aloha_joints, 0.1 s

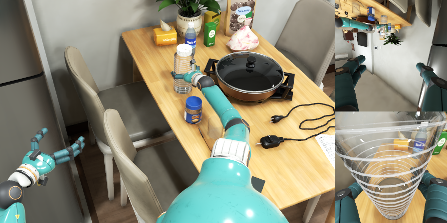R joints 17 58 38 55 -132 23 -92, 446 -893 861, 69 -64 -34, -68 -73 -1, 86, tips 0 -53 145, 12 49 147, -12 52 147. L joints 80 35 -29 93 -70 48 52, 534 -105 1131, 3 -100 -9, 100 3 0, 112, tips 0 65 146, 12 -64 147, -12 -64 147. Torso joints 422. Camera -60 474 1955, 29 -67 -68, -92 -39 0
[1.400, 0.610, -0.502, 1.616, -1.230, 0.846, 0.911, 0.89, 0.000, 0.065, 0.146, 0.012, -0.064, 0.147, -0.012, -0.064, 0.147, 0.298, 1.008, 0.662, 0.963, -2.307, 0.398, -1.608, 0.68, 0.000, -0.053, 0.145, 0.012, 0.049, 0.147, -0.012, 0.052, 0.147, 0.422]

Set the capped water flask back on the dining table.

[1.400, 0.611, -0.502, 1.616, -1.230, 0.846, 0.911, 0.89, 0.000, 0.066, 0.145, 0.012, -0.064, 0.147, -0.012, -0.065, 0.146, 0.293, 1.009, 0.666, 0.969, -2.306, 0.404, -1.603, 0.74, 0.000, -0.058, 0.146, 0.012, 0.055, 0.147, -0.012, 0.058, 0.147, 0.422]
